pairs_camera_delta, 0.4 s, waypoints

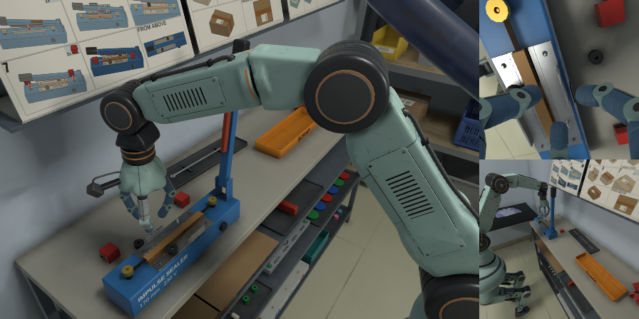R -186 119 738, -1 83 56, -14 -56 82, 36, tips 0 -26 147, 23 13 147, -22 13 147. Base. Camera 1489, 1 -82 -57

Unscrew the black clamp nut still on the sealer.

position x=+22 y=+10 z=-14 rotation rx=-0.3 ry=+39.9 rz=+27.1 grip=+1 index index_x=+0 index_y=+0 index_z=+0 middle middle_x=+0 middle_y=+0 middle_z=+0 | base forward=+0 left=+0 turn_left=+0.0
